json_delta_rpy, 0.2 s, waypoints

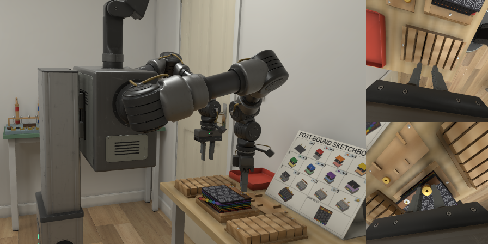R 514 -58 90, 0 0 -100, -45 -89 0, 24. L 510 217 128, 0 0 -100, -100 1 0, 26. Base. Camera -238 -1144 544, 41 89 -17, 91 -41 3

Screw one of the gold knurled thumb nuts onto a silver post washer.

{"right": {"position": {"x": -1.9, "y": 0.9, "z": -7.2}, "rotation": {"roll": 0.0, "pitch": 0.1, "yaw": -0.4}, "grip": 0.13}, "left": {"position": {"x": -0.1, "y": 0.0, "z": -0.2}, "rotation": {"roll": 0.1, "pitch": 0.1, "yaw": 0.2}}, "base": {"forward": 0.5, "left": 0.0, "turn_left": 0.0}}
